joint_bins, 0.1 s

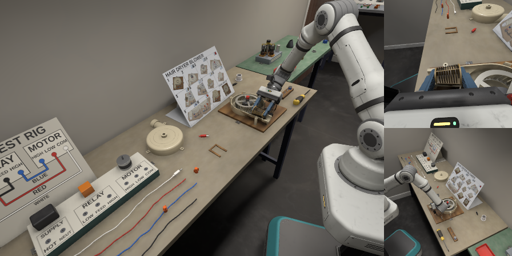R joints 60 50 99 44 75 26, 416 -314 68, 35 74 -58, 90 -43 0, 54. Torso joints 555. Base. Camera 395 580 701, 31 -70 -64, -94 -33 -8

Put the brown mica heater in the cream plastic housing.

128 129 127 128 128 128 111 128 128 128 128
